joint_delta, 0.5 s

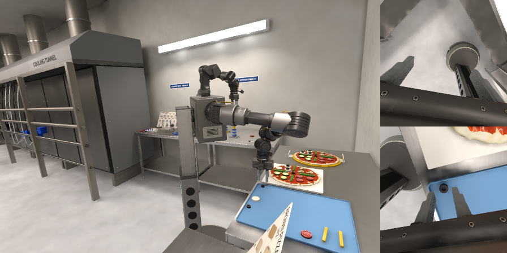R joints 83 41 -120 138 -69 -28 -47, 311 -271 54, 0 0 -100, 77 -64 0, 33. L joints -11 136 21 124 -65 39 147, 378 415 411, 0 0 -100, 0 -100 0, 110. Torso joints 843. Base. Camera -178 -1303 624, 8 98 -20, 99 -10 -8

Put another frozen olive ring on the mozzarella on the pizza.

R480505483484521476473500 L498499501503501497503500 T502 B500500500
